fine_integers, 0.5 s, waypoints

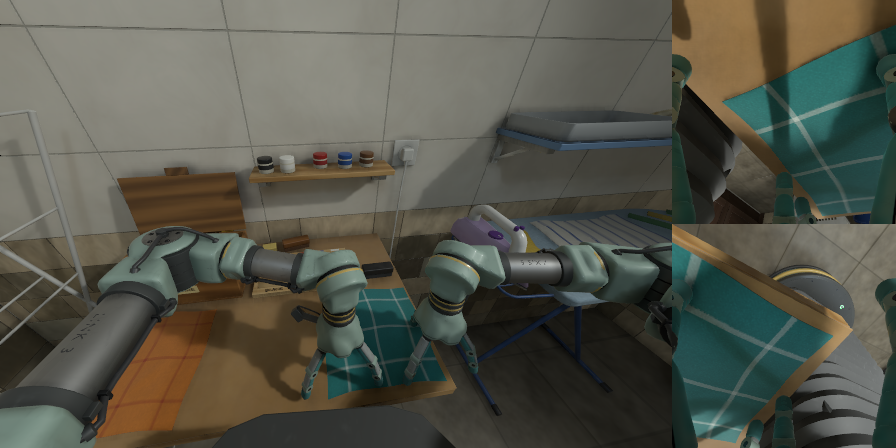R 357 -229 23, -11 -1 -99, -99 -9 11, 142, tips 0 -82 147, 71 41 147, -71 41 147. L 346 -27 23, -11 -1 -99, 99 9 -12, 142, tips 0 83 147, 71 -41 147, -71 -41 146. Base. Head -3 33. Camera 115 -7 532, 83 -5 -55, -6 -100 0
35697,-22879,2307,22547,-20617,-1138,14210,0,-8190,14650,7103,4068,14675,-7140,4088,14704,34579,-2707,2321,-20612,-22595,1264,14210,0,8261,14664,7136,-4099,14657,-7148,-4087,14640,0,0,0,-578,5787

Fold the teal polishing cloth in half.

35047,-22915,2252,22505,-20574,-1215,14210,0,-7827,14782,7100,4054,14682,-7137,4074,14711,33912,-2782,2203,-20569,-22545,1349,14210,0,7867,14830,7151,-4090,14671,-7145,-4072,14648,-7,-9,-4,-578,5787
